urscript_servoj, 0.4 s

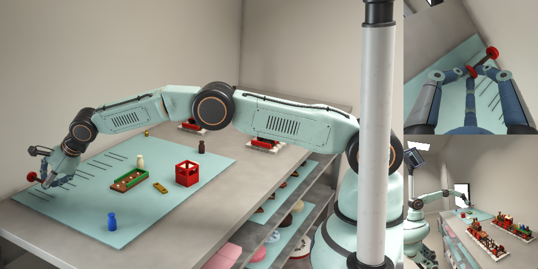R joints -22 66 36 -14 34 93, 784 295 66, 59 13 -80, 40 -90 16, 17, tips 0 -16 146, 16 9 147, -14 7 146. Torso joints 286. Base. Camera -183 981 683, 50 -78 -39, -84 -54 1
servoj([-0.3822, 1.1599, 0.6338, -0.2460, 0.5979, 1.6200])
rq_move(225)
set_thumb([0.000, -0.016, 0.146])
set_index([0.016, 0.009, 0.147])
set_middle([-0.014, 0.007, 0.146])
set_torso([0.286])
set_base([0.000, 0.000, 0.0000])

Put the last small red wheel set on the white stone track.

servoj([-0.3800, 1.1392, 0.6396, -0.2336, 0.6216, 1.5952])
rq_move(232)
set_thumb([0.000, -0.015, 0.146])
set_index([0.013, 0.008, 0.145])
set_middle([-0.012, 0.007, 0.145])
